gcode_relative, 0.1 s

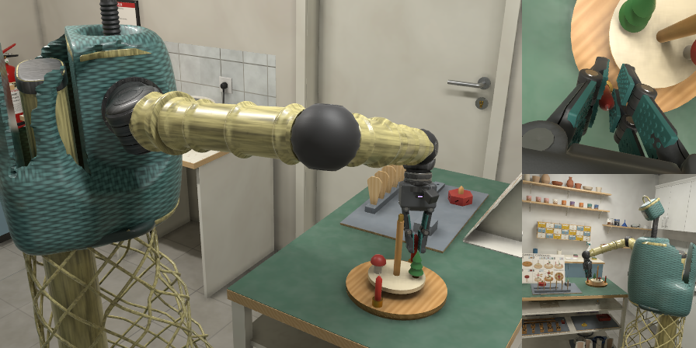R 651 -475 957, -12 -25 -96, -90 43 0, 13. Base. Camera -107 -1533 1667, 31 87 -39, 94 -34 -2

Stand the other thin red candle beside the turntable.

G91 G1 X0.2 Y0.2 Z-2.8 A0.0 B0.0 C0.0 S7.0
